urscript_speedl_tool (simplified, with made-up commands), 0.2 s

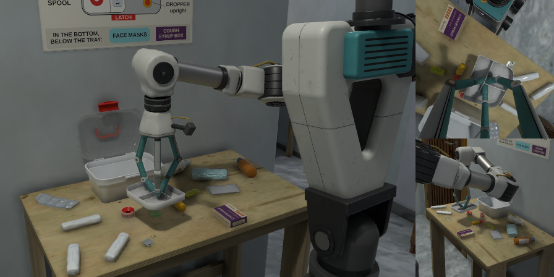R -106 473 917, -1 100 0, -82 -1 -58, 1, tips 0 -6 199, 5 3 199, -7 5 199. Base. Camera 558, 1 35 94, 100 -3 0

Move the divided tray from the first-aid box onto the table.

speedl(in_tool([0.140, -0.039, 0.123, 0.00, 0.00, 0.00]), a=5)
rq_move(254)
set_thumb([0.000, -0.009, 0.008])
set_index([0.018, 0.009, 0.008])
set_middle([-0.018, 0.004, 0.007])
set_base([0.000, 0.000, 0.00])
